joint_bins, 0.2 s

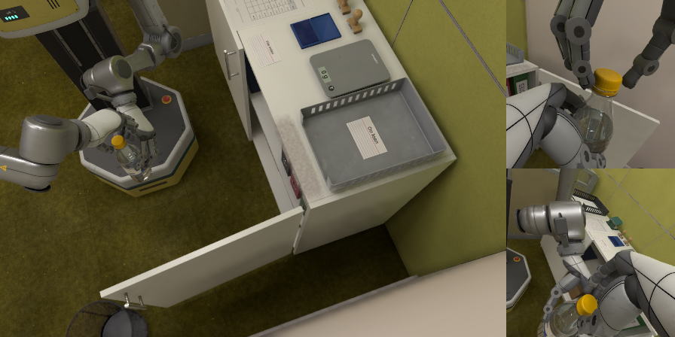R joints 99 29 -101 80 -33 55 99, 520 113 1022, 1 -2 -100, -59 81 -2, 34, tips 14 26 134, 25 76 135, 7 77 135, -11 77 131. L joints 1 10 -37 132 -25 -79 96, 525 109 913, 51 -54 -68, -72 -70 2, 51, tips 13 -17 134, 25 -82 136, 6 -87 135, -11 -85 131. Torso joints 737. Camera 1036 329 1867, -36 8 -93, 32 95 -4

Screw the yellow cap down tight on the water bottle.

128 128 128 129 128 128 128 65 129 132 128 128 125 128 128 124 128 128 124 128 128 128 128 128 128 128 128 90 128 128 128 128 128 128 128 128 128 128 128 128 128
